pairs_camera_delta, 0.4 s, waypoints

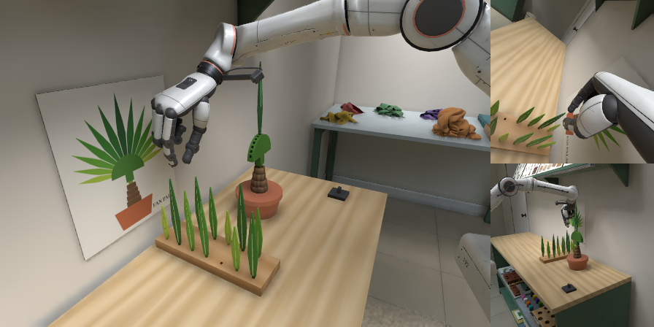R -151 -14 662, -15 92 36, -68 17 -71, 4, tips 22 48 176, 22 85 178, 9 62 106, -14 57 94, -31 55 84. Base. Camera 1315, -1 -91 -40

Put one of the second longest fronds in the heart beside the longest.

position x=-26 y=+26 z=-7 rotation rx=+0.7 ry=-5.7 rz=-0.2 grip=+1 thumb thumb_x=+0 thumb_y=+0 thumb_z=+0 index index_x=+0 index_y=+0 index_z=+0 middle middle_x=+0 middle_y=+0 middle_z=+0 ring ring_x=+0 ring_y=+0 ring_z=+0 little little_x=+0 little_y=+0 little_z=+0
